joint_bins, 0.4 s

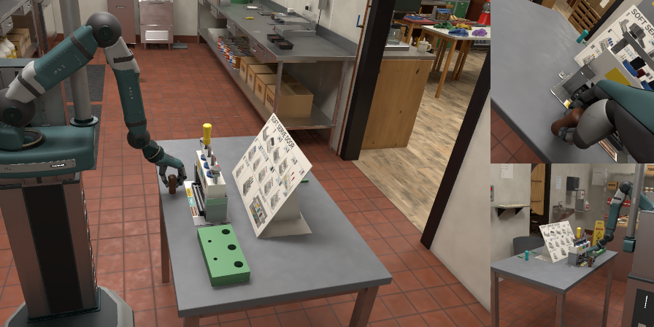R joints -95 45 128 -30 0, 2 454 891, 0 0 -100, -10 100 0, 17, tips 15 30 124, 22 63 125, 4 61 124. Torso joints 748. Base. Camera 1301 288 1714, -83 28 -49, 28 96 7

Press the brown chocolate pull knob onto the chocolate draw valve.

128 122 130 131 128 4 128 129 128 127 127 128 128 128 128 128 128 128 128
